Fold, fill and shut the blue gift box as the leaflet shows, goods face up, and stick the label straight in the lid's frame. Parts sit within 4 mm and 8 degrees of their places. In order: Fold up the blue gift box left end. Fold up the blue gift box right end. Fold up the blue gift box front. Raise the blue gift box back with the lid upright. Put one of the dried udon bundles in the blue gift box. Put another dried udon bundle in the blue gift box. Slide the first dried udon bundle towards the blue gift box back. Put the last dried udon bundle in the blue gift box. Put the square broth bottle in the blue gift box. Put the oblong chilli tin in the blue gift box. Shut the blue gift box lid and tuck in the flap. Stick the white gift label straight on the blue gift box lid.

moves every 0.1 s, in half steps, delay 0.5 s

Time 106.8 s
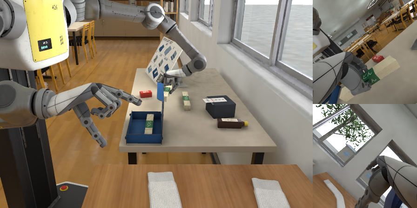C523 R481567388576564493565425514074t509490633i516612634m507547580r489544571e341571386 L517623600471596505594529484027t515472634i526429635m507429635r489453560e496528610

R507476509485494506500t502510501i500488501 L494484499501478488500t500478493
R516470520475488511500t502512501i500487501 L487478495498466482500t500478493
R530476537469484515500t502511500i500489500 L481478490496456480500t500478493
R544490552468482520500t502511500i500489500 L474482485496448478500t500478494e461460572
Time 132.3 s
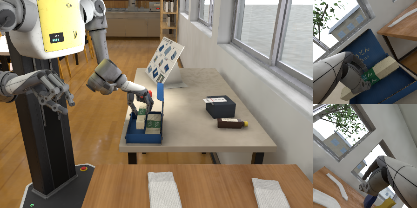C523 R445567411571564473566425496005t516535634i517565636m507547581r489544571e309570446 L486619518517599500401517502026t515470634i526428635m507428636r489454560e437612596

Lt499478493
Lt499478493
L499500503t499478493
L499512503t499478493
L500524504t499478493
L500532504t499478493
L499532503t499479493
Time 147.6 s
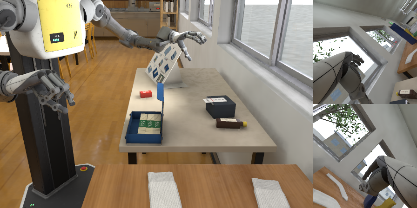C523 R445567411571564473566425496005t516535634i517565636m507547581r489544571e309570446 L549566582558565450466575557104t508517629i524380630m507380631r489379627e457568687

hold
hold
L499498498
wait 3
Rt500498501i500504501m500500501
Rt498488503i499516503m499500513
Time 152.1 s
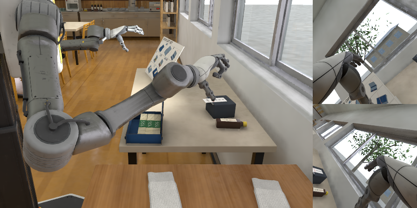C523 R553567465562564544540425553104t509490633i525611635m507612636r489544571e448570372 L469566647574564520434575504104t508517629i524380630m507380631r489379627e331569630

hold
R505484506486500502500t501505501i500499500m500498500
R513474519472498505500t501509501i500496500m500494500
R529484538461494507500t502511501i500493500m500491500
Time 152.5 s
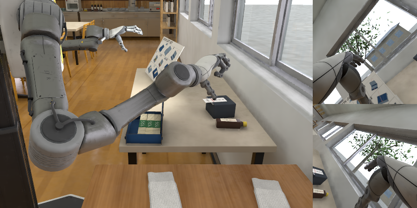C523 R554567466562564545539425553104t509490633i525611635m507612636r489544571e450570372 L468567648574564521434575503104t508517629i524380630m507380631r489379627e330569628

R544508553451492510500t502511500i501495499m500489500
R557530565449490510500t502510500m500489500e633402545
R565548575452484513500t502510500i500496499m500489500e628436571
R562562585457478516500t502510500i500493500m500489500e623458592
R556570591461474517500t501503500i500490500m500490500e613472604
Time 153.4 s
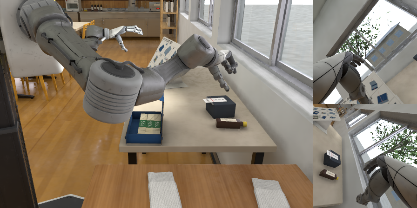C523 R567572481553584515538461584074t512508634i526600636m507596636r489544571e484543379 L469567648574564521434575503104t508517629i524380630m507380631r489379627e330569628

R523588592502476528500t500501500i500497500m500499500
R517594583504482530500t500498500i500496499
R514594564502488528500t500507499m500498499
R509586546500496524500t501518497i499493499m500492498r500501498
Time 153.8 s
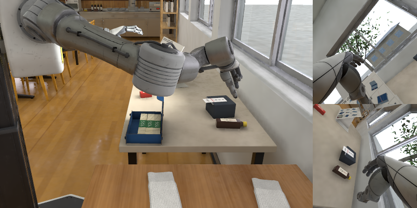C523 R578589500538592504523486596060t512513634i526590636m507587636r489544571e505539402 L469567648574564521434575503104t508517629i524380630m507380631r489379627e330569628

R503570527497500518500t500500501i500499500m500501500r500501500
R501552513496500512500t499494501r500500501
R499530502m500505501
R498510499499502502500
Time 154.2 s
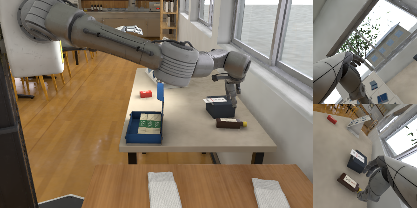C523 R583609520517598508507491599056t513515634i526589636m507585635r489543571e515544429 L469567648574564521434575503104t508517629i524380630m507380631r489379627e330569628

hold
R498498499
hold
hold
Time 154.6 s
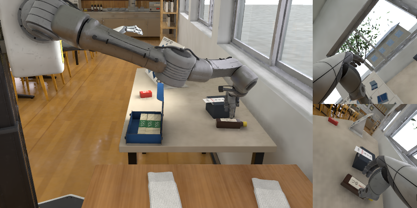C523 R584625527501600508506492600048t514520634i525585635m507584635r489544571e515551452 L468567648574564521434575503104t508517629i524380630m507380631r489379627e329569628

hold
hold
R498510496
R500524497500502500500
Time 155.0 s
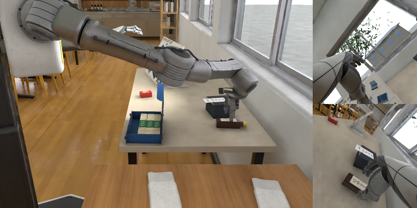C523 R584627527500600507506493600053t513516634i526586635m507586635r489543572e515552454 L468567648574564521434575503104t508517629i524380630m507380631r489379627e329569628

R498532499
R497532500
R498524499
R497516498
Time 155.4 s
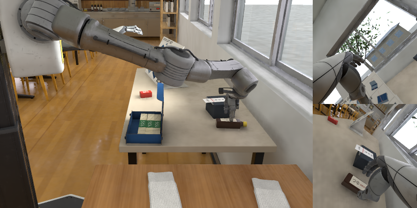C523 R585627527501600507507493600053t513516634i526586635m507586635r489543572e515552454 L468567648574564521434575503104t508517629i524380630m507380631r489379627e329569628

R495508497
hold
hold
hold
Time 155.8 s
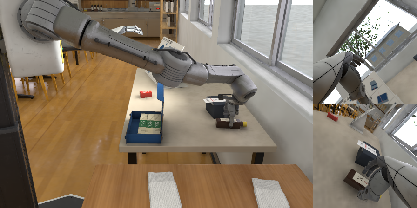C523 R585634527500600507507493599053t513516634i526586635m507586635r489543572e513554460 L468567648574564521434575503104t508517629i524380630m507380631r489379627e329569628

hold
hold
hold
R492496497
hold
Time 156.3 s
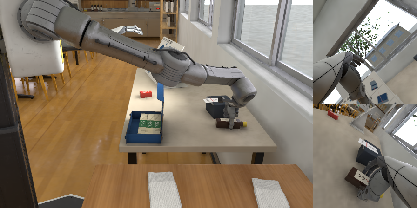C523 R585636527500600507507493599053t513516634i526586635m507586635r489543572e513555464 L468567648574564521434575503104t508517629i524380630m507380631r489379627e329569628

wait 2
R497496498
Rt501503500i500499500m500498500
Rt501507500i500495500m500495500
Rt502510500i500492500m500492500
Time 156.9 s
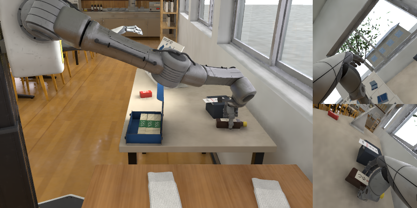C523 R584636527500600507507493600053t513516634i526586635m507586635r489543572e513555462 L468567648574564521434575503104t508517629i524380630m507380631r489379627e329569628

Rt502511500i500490500m500490500
Rt501509500i500489500m500489500
Rt500502499i500501500m500500499r500500499
Rt500509497i499499499m500499498r500500497
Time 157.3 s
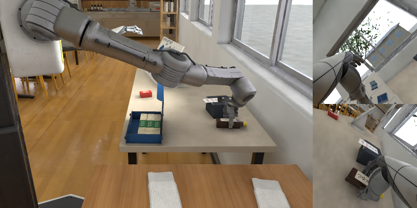C523 R584636527500600507507493599051t513518634i526585635m507585635r489543572e513555463 L468567648574564521434575503104t508517629i524380630m507380631r489379627e329569628

Rt501518495i499496498m500496497
Rt501517495i499493498m500493497r500500497
Rt501517495i499489498m499489497r500500497
R495494497t501517495r500500497
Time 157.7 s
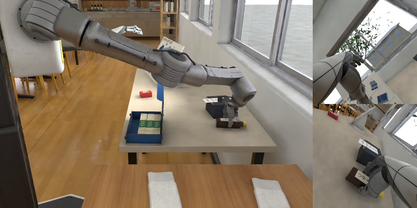C523 R585636527500600507507493599033t514526635i526575636m507575636r489543572e513555463 L468567648574564521434575503104t508517629i524380630m507380631r489379627e329569628

R497486498t501517495r500500497
R496478495500502500500t501518495r500501497
R493478490500512500500t501518495i499491498r500501497
R487484484500524500500t501518495r500501497
R483490478501532498500t501518495e501496415
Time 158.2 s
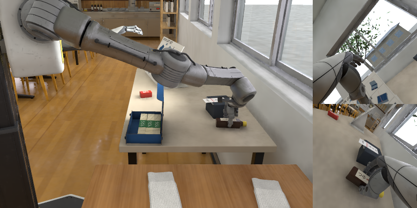C523 R585636527500600507507493599031t515529633i525577635m507577634r489543567e513555463 L468567648574564521434575503104t508517629i524380630m507380631r489379627e329569628

R481494479501536498500t500518495r500501498
R481498479503538500500t500518495
R481498482502538501500t500518495r500502499
R479500481502538501500t500518495
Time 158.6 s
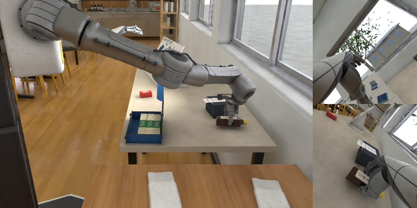C523 R584633527501600506511494599031t515529633i525576635m506575635r489544564e513555456 L469567648574564520434575503104t508517629i524380630m507380631r489379627e329569628

R479498481503538500500t500518495
R482498480503538500500t500518495
R483500478500538500500t500518495
R483500478500538500500t500518495
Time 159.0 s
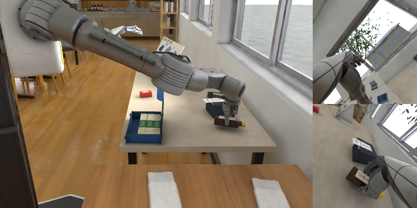C523 R581632523503600506536494593031t515529633i525576635m506575635r489545561e513554438 L468567648574564521434575503104t508517629i524380630m507380631r489379627e329569628

R485498480501538498500t500518495
R485498480501538498500t499518495
R483500478500540500500t499518495
R482500480500538500500t499518495
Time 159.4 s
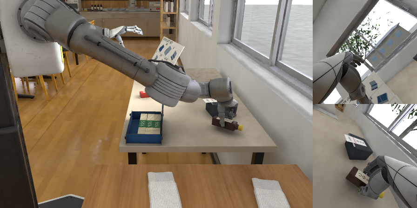C523 R578632519504600505561493579031t515528633i525576635m506575635r489547560e508559428 L468567648574564520434575503104t508517629i524380630m507380631r489379627e329569628

R484500481498536499500t499518495
R487504484498530499500t499518495
R490510490499520502500t499518495
R495514494499510502500t499518495
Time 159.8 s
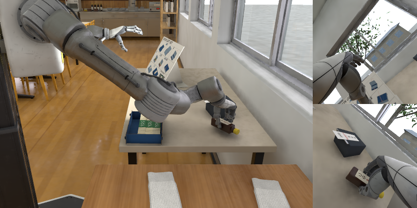C523 R575632514506600505581493558031t515528633i525576635m506575635r489547560e502569424 L468567648574564520434575503104t508517629i524380630m507380631r489379627e330569628

R497514498t499518495
R498510499t499518495
Rt498518495m500491498
R500498497t498518495
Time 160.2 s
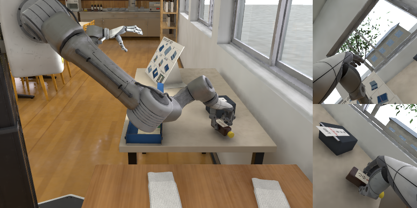C523 R571632510507600503593492535031t515528633i525576635m506575635r489547560e497576425 L468567648574564521434575503104t508517629i524380630m507380631r489379627e330569628

Rt498518495
Rt498518495m500491497
Rt498518495i500491498
Rt498518495
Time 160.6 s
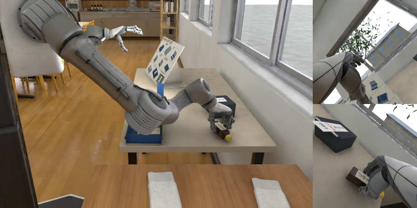C523 R571636510506600502595493531031t515528633i525576635m506575635r489547560e495578426 L469567648574564521434575503104t508517629i524380630m507380631r489379627e330569628

Rt498518495
Rt498518495
Rt498518495
R501498498t498518495
Rt498518495
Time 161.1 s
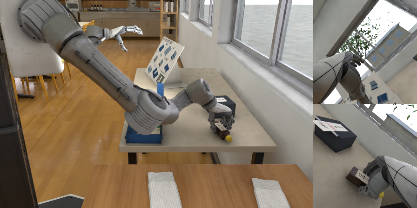C523 R571636510506600502595493531031t515528633i525576635m507575635r489547560e495578426 L468567648574564521434575503104t508517629i524380630m507380631r489379627e330569628

R500498500t498518495
Rt498518495
Rt498518495
Rt498518495
R500498497t499509498i499495499m500495499
